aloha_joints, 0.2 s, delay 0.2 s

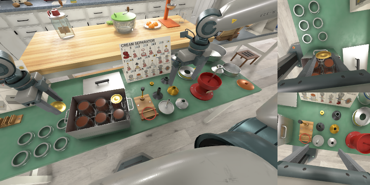R joints -26 124 21 133 -72 63 -127, 421 -363 260, 0 0 -100, 0 -100 0, 128. L joints 100 57 -100 123 -85 80 -25, 502 268 203, 1 -9 -100, 100 0 1, 66. Torso joints 695. Base. Camera 126 -24 652, 58 -19 -79, -32 -95 0
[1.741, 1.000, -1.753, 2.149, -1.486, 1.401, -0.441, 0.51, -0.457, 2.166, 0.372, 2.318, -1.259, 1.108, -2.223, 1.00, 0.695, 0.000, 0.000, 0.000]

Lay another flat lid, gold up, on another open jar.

[1.663, 0.904, -1.679, 2.297, -1.476, 1.115, -0.205, 0.44, -0.453, 2.166, 0.373, 2.317, -1.256, 1.110, -2.225, 1.00, 0.693, 0.000, 0.000, 0.000]
